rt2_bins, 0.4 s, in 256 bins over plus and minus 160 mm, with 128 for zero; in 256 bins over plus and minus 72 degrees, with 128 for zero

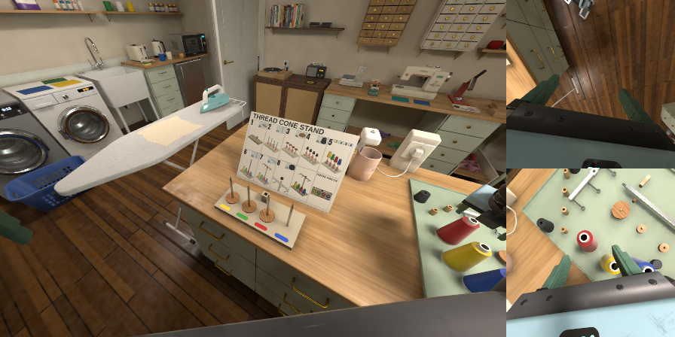R 325 -644 155, 15 -48 -87, -94 -33 1, 76. L 280 396 311, 0 -1 -100, -43 90 -1, 110. Base. Camera 146 -8 566, 74 -7 -67, -10 -100 0

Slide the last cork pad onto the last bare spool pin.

0 101 57 120 128 128 118 79 128 128 128 128 128 128 0 128 128 128
